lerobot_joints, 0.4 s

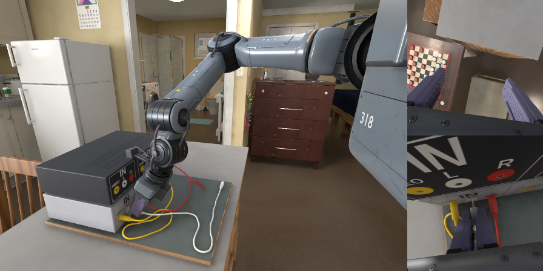R joints 96 32 -124 109 -50 -32 -19, 526 -163 57, 48 0 -88, 0 -100 0, 10. L joints 146 -4 127 95 71 37 -75, 511 403 404, 25 -23 -94, -97 -7 -24, 94. Torso joints 584. Base. Camera 228 250 428, 25 -91 -32, -96 -27 0
{"right_j1.pos": 96.3, "right_j2.pos": 32.4, "right_j3.pos": -123.8, "right_j4.pos": 108.8, "right_j5.pos": -50.2, "right_j6.pos": -31.7, "right_j7.pos": -19.1, "right_grip.pos": 11, "left_j1.pos": 146.1, "left_j2.pos": -4.3, "left_j3.pos": 126.5, "left_j4.pos": 94.6, "left_j5.pos": 70.7, "left_j6.pos": 37.4, "left_j7.pos": -74.6, "left_grip.pos": 100, "t1.pos": 584.4, "forward.pos": 0.0, "left.pos": 0.0, "turn_left.pos": 0.0}

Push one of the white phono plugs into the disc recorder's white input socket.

{"right_j1.pos": 96.3, "right_j2.pos": 32.1, "right_j3.pos": -123.5, "right_j4.pos": 107.6, "right_j5.pos": -50.0, "right_j6.pos": -30.9, "right_j7.pos": -19.9, "right_grip.pos": 0, "left_j1.pos": 146.1, "left_j2.pos": -4.3, "left_j3.pos": 126.6, "left_j4.pos": 94.5, "left_j5.pos": 70.7, "left_j6.pos": 37.4, "left_j7.pos": -74.5, "left_grip.pos": 100, "t1.pos": 584.4, "forward.pos": 0.0, "left.pos": 0.0, "turn_left.pos": 0.0}
